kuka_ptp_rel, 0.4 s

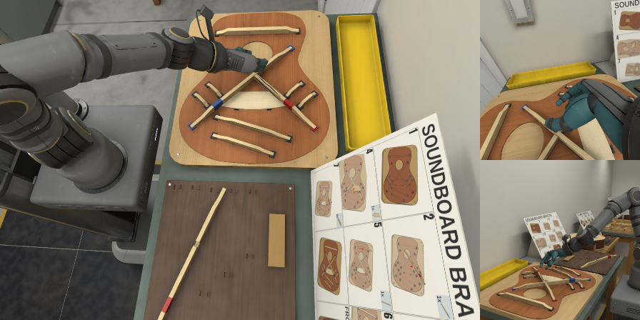R joints 46 22 85 130 70 -29 -7, 461 250 86, 29 70 -66, 87 -47 -12, 19, tips 13 16 105, 13 59 106, 5 37 62. Torso joints 499. Base. Camera 506 -247 641, -11 38 -92, 99 6 -10

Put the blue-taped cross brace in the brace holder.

PTP_REL {A1 -12.63, A2 -3.23, A3 -4.19, A4 5.19, A5 3.96, A6 -17.20, A7 10.82}
GRIP(14.7)
SET_thumb({thumb_x 0.0, thumb_y 3.8, thumb_z 0.1})
SET_index({index_x 0.4, index_y -1.8, index_z -0.3})
SET_middle({middle_x 1.0, middle_y -0.1, middle_z 0.0})
